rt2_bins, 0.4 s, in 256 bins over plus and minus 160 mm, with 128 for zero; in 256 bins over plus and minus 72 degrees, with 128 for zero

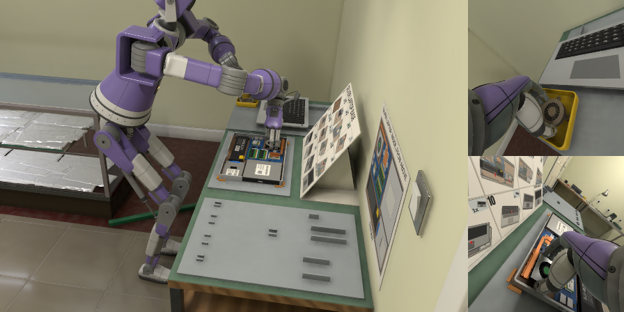R 534 -86 830, -1 0 -100, -2 -100 0, 53, tips 16 12 124, 24 80 125, 6 80 125, -10 43 56. L 367 318 832, 0 0 -100, -70 -72 0, 53, tips 14 -12 124, 24 -80 125, 6 -80 125, -10 -43 56. Base. Camera 607 -1605 1654, -13 85 -51, 99 17 2

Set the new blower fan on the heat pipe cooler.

0 128 128 127 128 128 128 108 127 118 129 128 134 128 129 134 129 128 127 129 128 128 127 128 128 128 101 127 139 129 129 122 128 128 120 129 128 128 128 128 128 128
